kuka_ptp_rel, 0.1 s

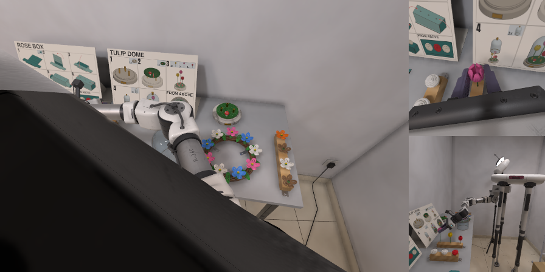R joints -47 84 -91 73 -148 82 79, 447 722 136, 63 49 -61, 68 -72 12, 28. Torso joints 651. Base. Head 34 52. Camera 232 43 636, 51 35 -78, 56 -83 0

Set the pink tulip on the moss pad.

PTP_REL {A1 1.32, A2 1.08, A3 0.78, A4 1.76, A5 0.92, A6 0.77, A7 -0.83}
GRIP(26.6)
